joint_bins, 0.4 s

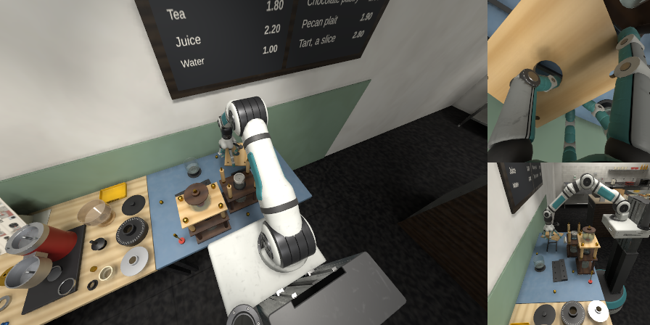R joints 5 53 81 0 46 -72, 683 -52 173, -1 0 -100, 40 92 0, 51, tips 0 -33 145, 103 -33 137, 17 29 145, -17 29 145, -103 -33 137. Torso joints 852. Base. Head -25 52. Camera 12 155 972, 56 -26 -79, -42 -91 0

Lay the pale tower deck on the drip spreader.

125 88 145 128 152 210 59 128 128 128 128 128 128 129 128 128 127 128 128 128 128 128 128 128 128 128 128 128
